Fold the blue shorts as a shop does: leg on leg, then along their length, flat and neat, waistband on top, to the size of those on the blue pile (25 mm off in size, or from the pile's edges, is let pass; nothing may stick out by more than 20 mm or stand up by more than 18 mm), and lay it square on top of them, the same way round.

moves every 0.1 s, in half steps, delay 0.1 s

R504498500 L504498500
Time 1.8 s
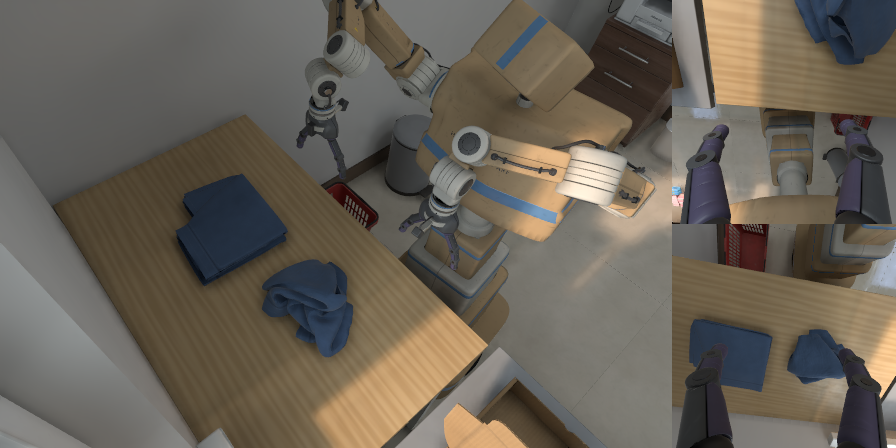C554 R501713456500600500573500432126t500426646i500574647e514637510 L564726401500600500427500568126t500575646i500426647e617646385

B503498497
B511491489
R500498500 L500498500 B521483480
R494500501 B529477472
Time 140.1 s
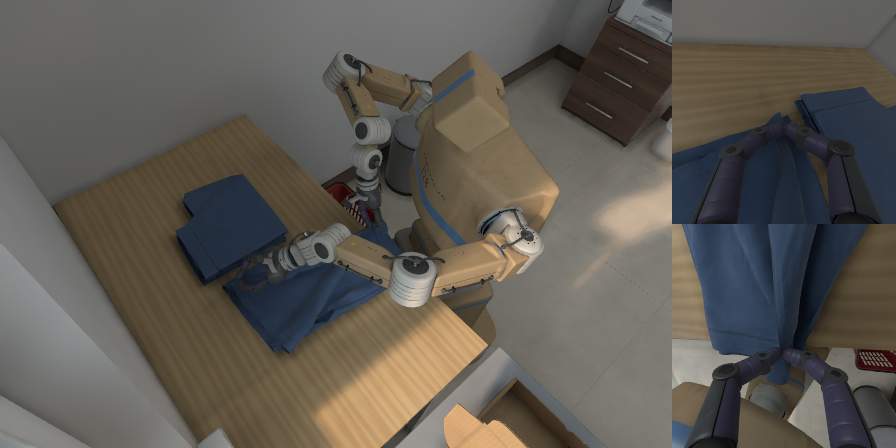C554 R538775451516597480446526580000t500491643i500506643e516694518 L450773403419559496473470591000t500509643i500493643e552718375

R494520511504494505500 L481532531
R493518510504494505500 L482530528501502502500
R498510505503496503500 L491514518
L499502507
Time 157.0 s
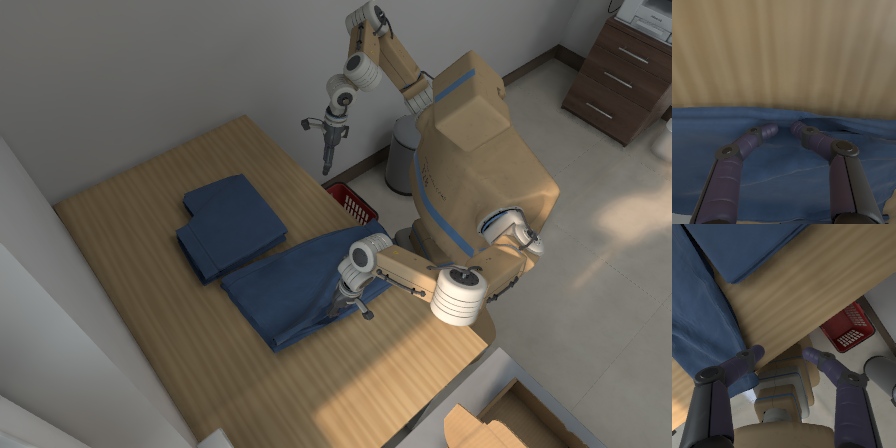C554 R504746483487599489501511599044t500469646i500530647e530673544 L517785389491599511422500437014t500516646i500485647e570701356

hold
L503500497
L506502493
L507502492
L509500491
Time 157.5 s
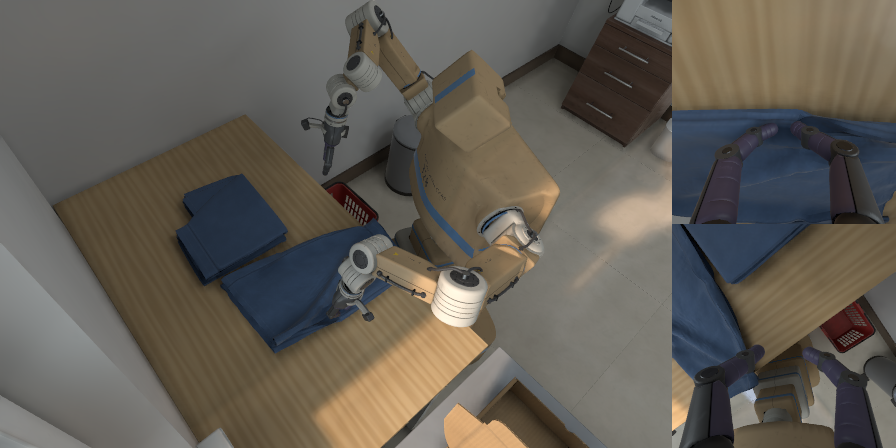C554 R504746483487599489501511599044t500469646i500530647e530673543 L518785388491599511422500437014t500516646i500485647e570701356

L509498491500498500500e506496495
L509498491
L509498491
L511498490
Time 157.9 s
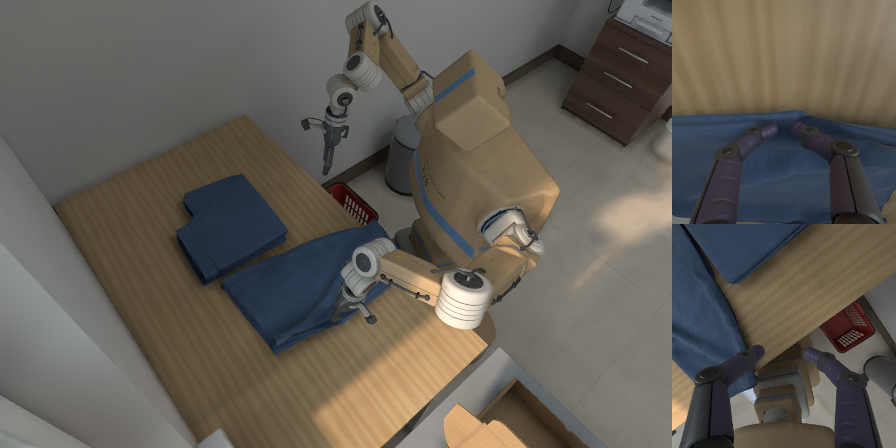C554 R504746483487599489501511599044t500469646i500530647e530673544 L519786387491599511423500436013t500516646i500485647e571701354

L511498490
L509498491
L506498495t500500501
hold
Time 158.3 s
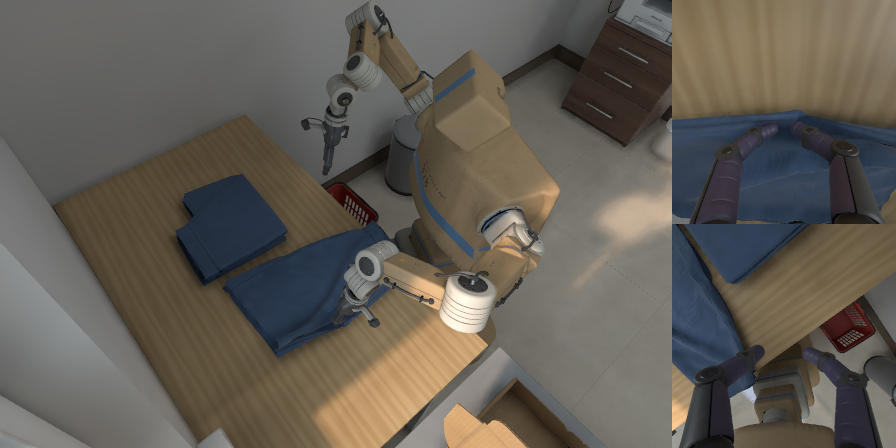C554 R504746483487599489501511599044t500469646i500530647e530673544 L521786385491599511423500436013t500515646i500485647e573701353

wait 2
Li500499500
L503496501t500504500i500496500
L501480502
L501464502t500507500i500493500
L502458504502502499500i500497500
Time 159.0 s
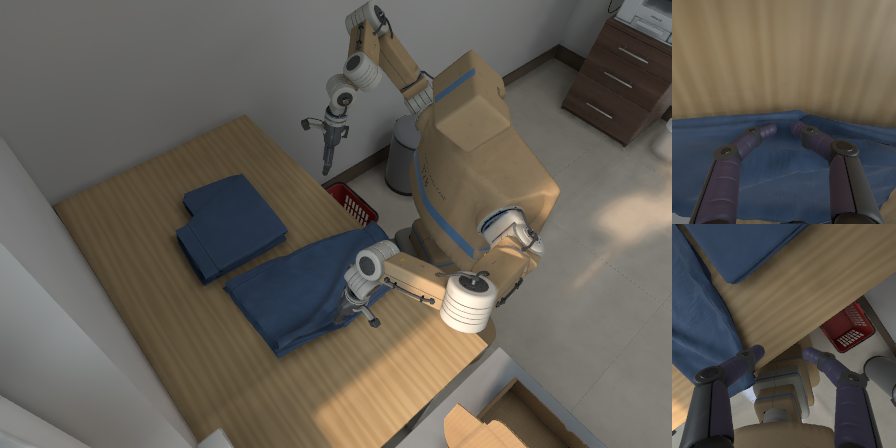C554 R504746483487599489501511599044t500469646i500530647e530673544 L521784385491599511423500436018t500517646i500483647e574700353

L500458504500504500500t500505500i500495500
L497470508495516503500i500497500
L496484511490526507500t500504500i500495500
L496492511488532508500
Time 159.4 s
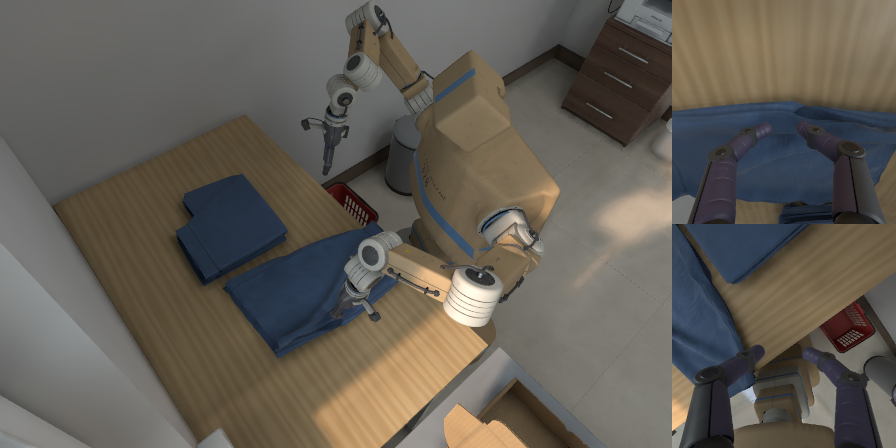C554 R505746483487599490501511599044t500469646i500530647e530673543 L520777385491599510420499440029t500523646i500478647e575696354

L496492511488534508500t500505500i500495500
L496492511488534508500i500496500
L494490511488534508500t500505500i500495500e496482520
L496490511488534508500t500504500i500495500
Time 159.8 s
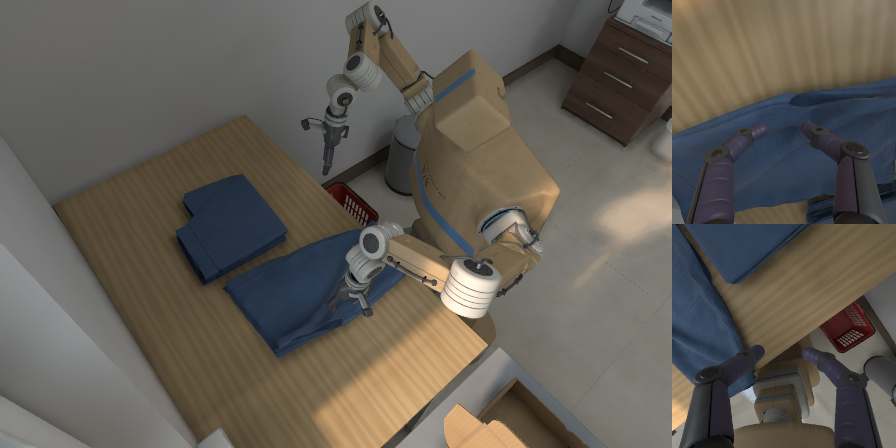C554 R504746483487599490501511599044t500469646i500530647e530673543 L519775387487599504408489462039t500528646i500473647e573693357

L496492511488534508500t500505500i500495500
L496492511488534508500t500505500i500495500
L494492511488536508500t500505500i500495500
L496492511489534510500t500505500i500494500
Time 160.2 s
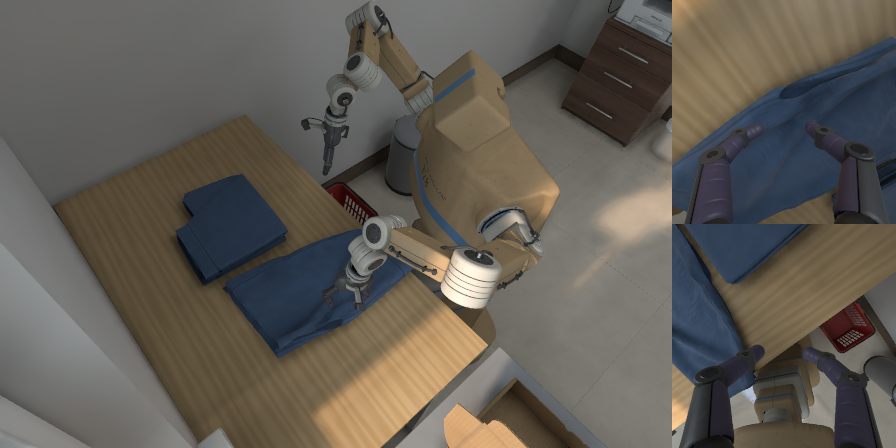C554 R504746483487599489501511599044t500469646i500530647e530673543 L517774389482598499402482488049t500534646i500468647e573690360

L496492511488534508500t500505500i500495500
L498496510486532504500i500495500
L497500508483532501500t500505500i500495500
L497504508481534498500
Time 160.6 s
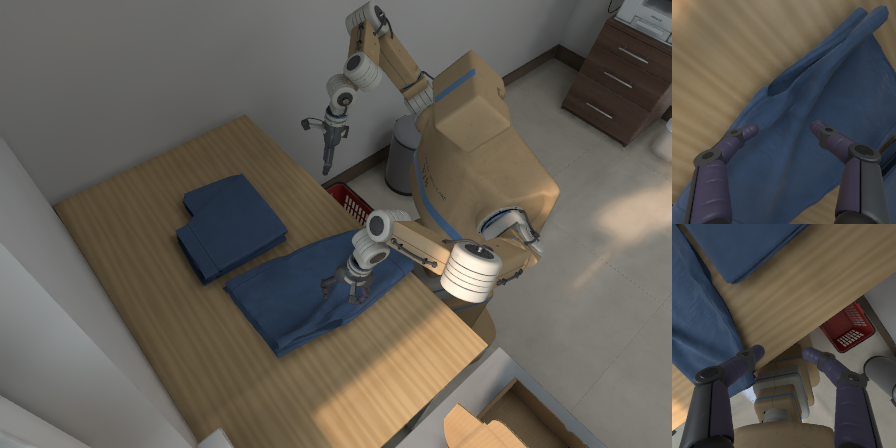C554 R505746483487599489501511599044t500469646i500530647e530673543 L516773391477597495404478514061t500539646i500462647e573688362

L499504507481532498500t500505500i500495500
L498504505481532498500
L498502505481532498500t500504500i500495500
L497502508484532499500
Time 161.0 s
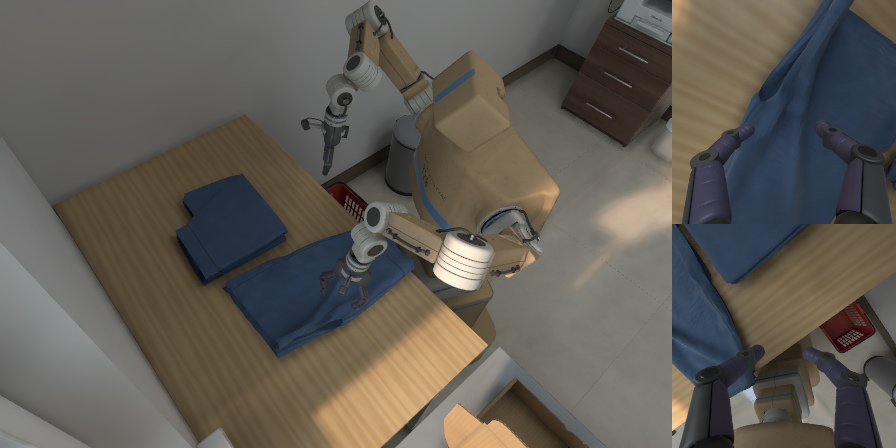C554 R504746483487599489501511599044t500469646i500530647e530673543 L515775392476596488410483540071t500544646i500457647e570687368

L497504508484532499500t500504500i500495500
L499504507481532498500i500497500
L499504507481534498500t500504500i500496500e490492531
L499502507482532499500i500497500
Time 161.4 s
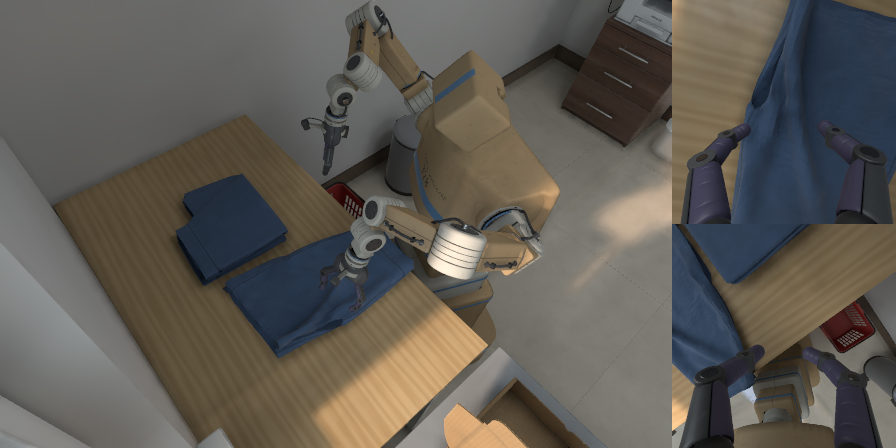C554 R504746483487599489501511599044t500469646i500530647e530673543 L514776393474595481422492562080t500549646i500452647e567686373

L499504507484530499500
L500512504490520498500
L501522502
L503526501
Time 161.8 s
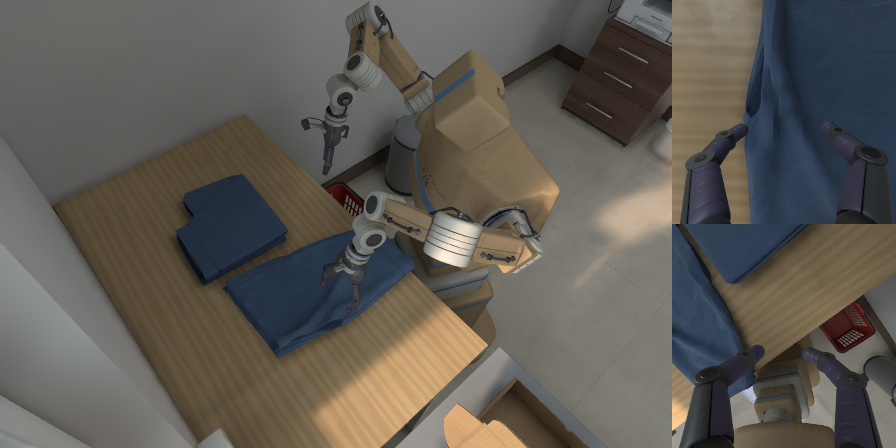C554 R504746483487599489501511599044t500469646i500530647e531673543 L513778394471593476437500577085t500551647i500450647e566685378

L502524499
L504524498
L503522501
L503512501
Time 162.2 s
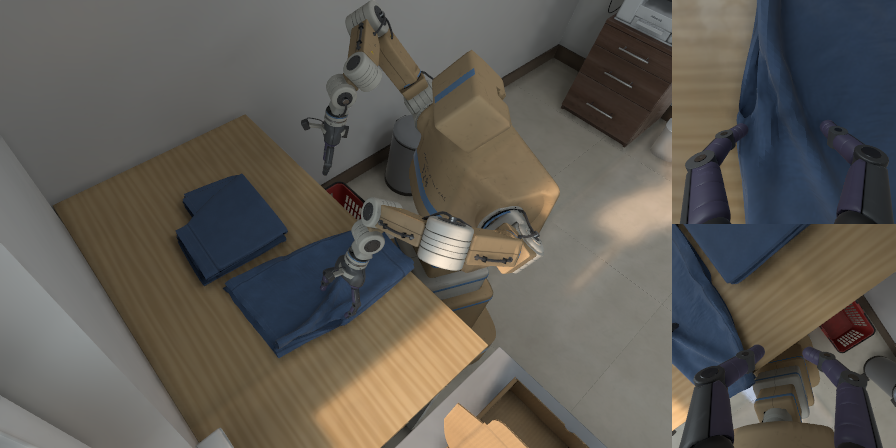C554 R504746483487599489501511599044t500469646i500530647e531673543 L513784394472593476437500578085t500551647i500449647e563688378

hold
hold
hold
L501498502t500503500i500497500
L499498503t500504500i500494500
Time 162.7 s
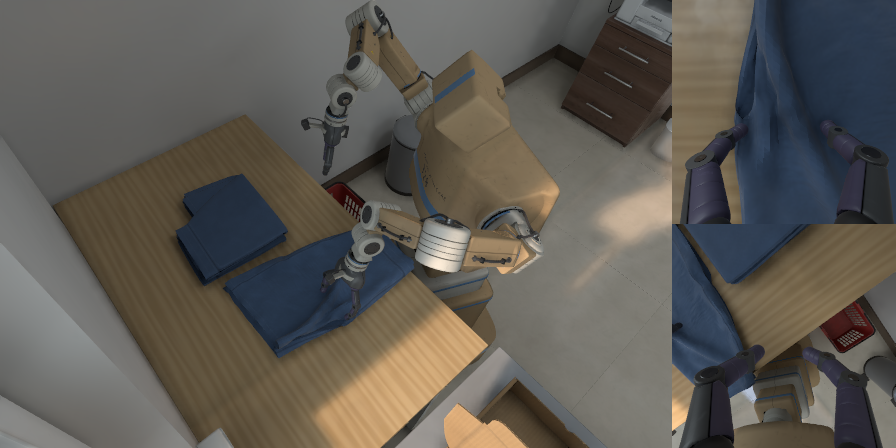C554 R504746483487599489501511599044t500469646i500530647e531673544 L513785394472593476437500578085t500551646i500449647e562690378

L497498503
L498498505t500504499i500493499
L500498504
L499498503t500505499i500493499
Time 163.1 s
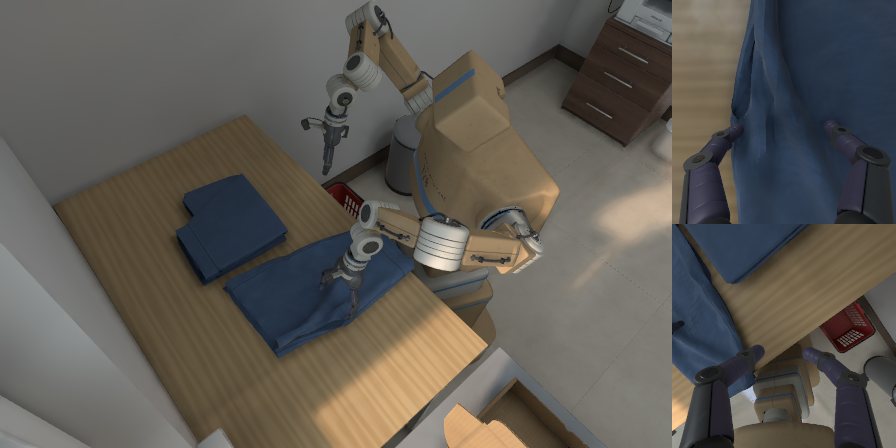C554 R504746483487599489501511599044t500469646i500530647e531673543 L512786395472593476437500578095t500556646i500443647e562690378

L499498503t500503500i500496500
L500496504t500504500
L500496504499500503500
L497498503t500504500i500498500
